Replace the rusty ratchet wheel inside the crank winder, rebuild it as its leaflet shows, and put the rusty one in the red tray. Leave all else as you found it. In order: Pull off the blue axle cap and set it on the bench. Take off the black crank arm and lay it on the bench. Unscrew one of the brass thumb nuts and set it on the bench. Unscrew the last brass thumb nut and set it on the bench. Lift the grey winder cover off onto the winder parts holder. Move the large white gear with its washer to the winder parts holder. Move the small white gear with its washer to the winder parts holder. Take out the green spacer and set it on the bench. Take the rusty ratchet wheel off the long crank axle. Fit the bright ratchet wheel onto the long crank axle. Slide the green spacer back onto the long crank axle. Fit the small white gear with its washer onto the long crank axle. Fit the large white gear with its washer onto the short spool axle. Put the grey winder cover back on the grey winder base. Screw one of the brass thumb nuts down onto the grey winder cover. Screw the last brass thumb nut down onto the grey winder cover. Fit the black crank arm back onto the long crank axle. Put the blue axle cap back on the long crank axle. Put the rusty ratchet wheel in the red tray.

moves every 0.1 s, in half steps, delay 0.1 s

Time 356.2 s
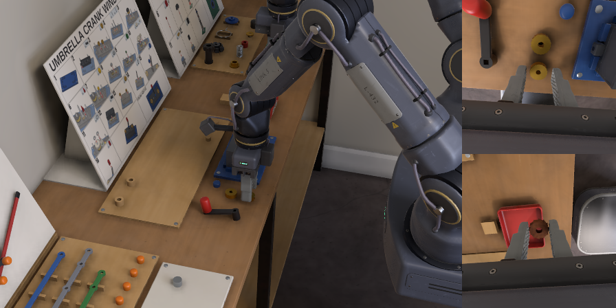C537 R531730649500600500597500475026e594628630 L514753553500600500525500597033e543631515

L501508498
hold
L501500498
hold
L502498496500500500484
hold
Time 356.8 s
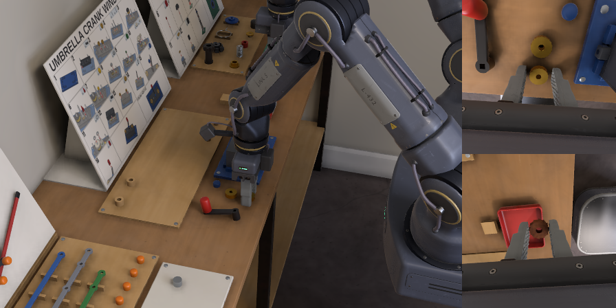C537 R531730649500600500597500475026e594628630 L513755553500600500525500597033e542633517

L501498498
hold
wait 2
L501498498
L501488498500500500492
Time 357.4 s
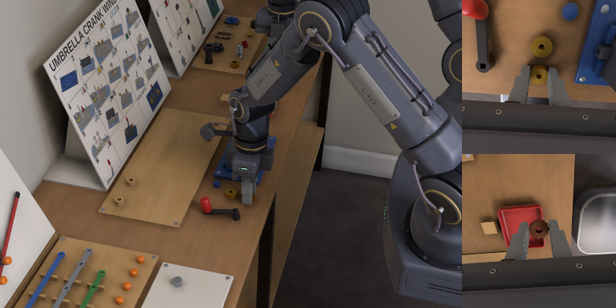C537 R531730649500600500597500475026e594628630 L513755553500600500525500597023e542633516

L501474498
L503450499
L503430499
L502414501500498500500
